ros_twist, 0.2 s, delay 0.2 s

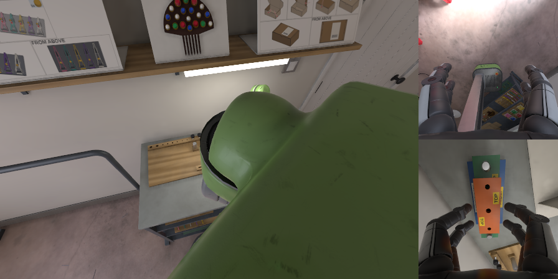R 176 -760 960, 0 0 -100, -38 93 0, 58, tips 18 -37 147, 18 37 147, -18 37 147, -18 -37 147. L 47 569 1059, 0 0 -100, 100 -9 0, 126, tips 18 74 147, 18 -74 147, -18 -74 147, -18 74 147. Base. Head -60 52. Camera 68 -67 1666, 31 -54 -78, -87 -50 0

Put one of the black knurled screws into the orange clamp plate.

right_twist: {linear: {x: 0.113, y: 0.017, z: 0.030}, angular: {x: 0.01, y: -0.12, z: -0.68}}
right_gripper: {position: 0.036}
right_thumb: {thumb_x: 0.000, thumb_y: 0.034, thumb_z: 0.000}
right_index: {index_x: 0.000, index_y: -0.032, index_z: 0.001}
right_middle: {middle_x: 0.000, middle_y: -0.032, middle_z: 0.001}
right_ring: {ring_x: 0.000, ring_y: 0.031, ring_z: 0.001}
left_twist: {linear: {x: 0.000, y: 0.000, z: 0.000}, angular: {x: 0.00, y: 0.00, z: 0.00}}
left_gripper: {position: 0.126}
left_thumb: {thumb_x: 0.000, thumb_y: 0.000, thumb_z: 0.000}
left_index: {index_x: 0.000, index_y: 0.000, index_z: 0.000}
left_middle: {middle_x: 0.000, middle_y: 0.000, middle_z: 0.000}
left_ring: {ring_x: 0.000, ring_y: 0.000, ring_z: 0.000}
cmd_vel: {linear: {x: 0.000, y: 0.000}, angular: {z: 0.00}}
head: {pan: 0.00, tilt: 0.00}
